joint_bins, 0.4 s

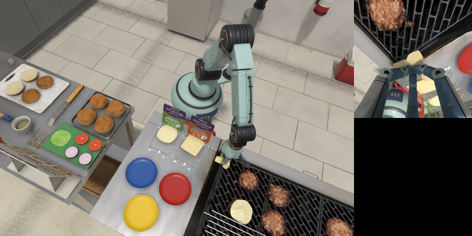R joints 11 18 111 0 47 100, 435 -86 126, -1 -1 -100, -35 -94 1, 3, tips 0 -9 145, 8 4 144, -10 5 145. Torso joints 317. Base. Camera 727 -507 1121, -49 24 -84, 36 93 5

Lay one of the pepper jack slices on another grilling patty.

102 156 77 125 150 156 0 128 128 128 128 127 128 128 128 128 128 128 128 128
